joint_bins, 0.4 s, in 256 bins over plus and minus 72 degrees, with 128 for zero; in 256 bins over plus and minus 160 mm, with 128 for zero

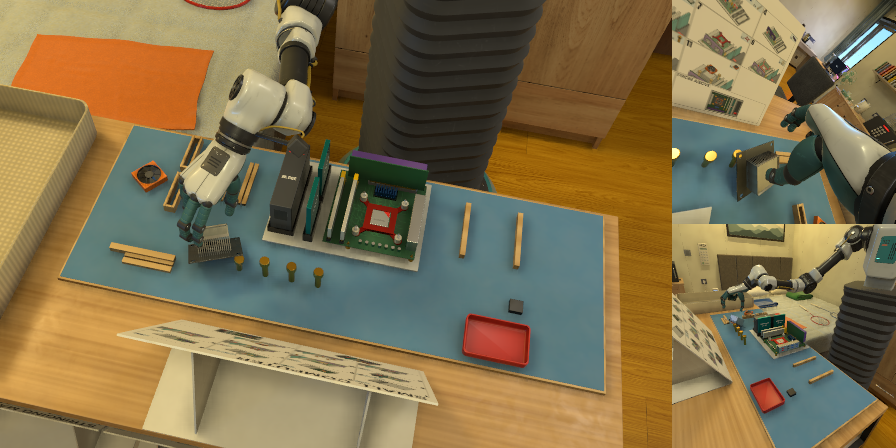R joints 24 33 73 0 -59 40, 550 -567 138, 15 -15 -98, 71 -67 21, 72, tips 15 3 124, 24 90 125, 6 90 125, -10 40 66, -22 40 59. Torso joints 454. Base. Camera 1211 -505 1113, -54 12 -83, 15 99 5

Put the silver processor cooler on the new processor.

111 141 139 153 150 111 190 128 128 128 128 128 128 128 128 128 128 128 128 129 127 129 128 128 128 128
